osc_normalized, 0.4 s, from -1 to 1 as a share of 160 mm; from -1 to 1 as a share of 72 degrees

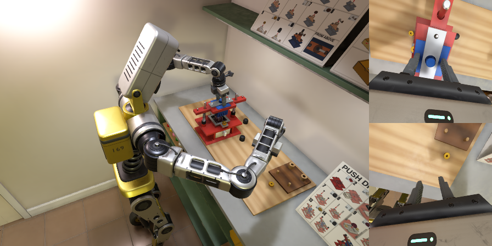R 512 -280 185, 0 0 -100, 50 -86 0, 40. L 527 115 240, 21 0 -98, 1 -100 0, 53. Base. Camera -76 -742 987, 30 68 -66, 91 -41 0

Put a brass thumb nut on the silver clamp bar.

[0.000, 0.000, 0.000, 0.000, 0.000, 0.000, 0.27, 0.000, 0.001, 0.123, 0.000, 0.000, 0.000, 0.05, 0.000, 0.000, 0.000]
